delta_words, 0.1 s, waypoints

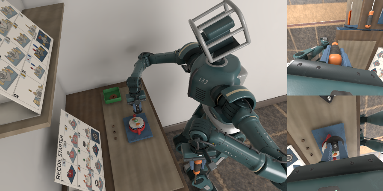R -125 906 891, 0 100 0, 97 0 25, 21. L 132 747 408, 2 100 -3, -100 2 -4, 29. Base. Camera 1030, -6 67 74, 100 10 0

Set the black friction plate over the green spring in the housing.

R left 10 up 7 near 41 tipaway 0 close 9 L up 1 tipaway 0 close 28 B500500500
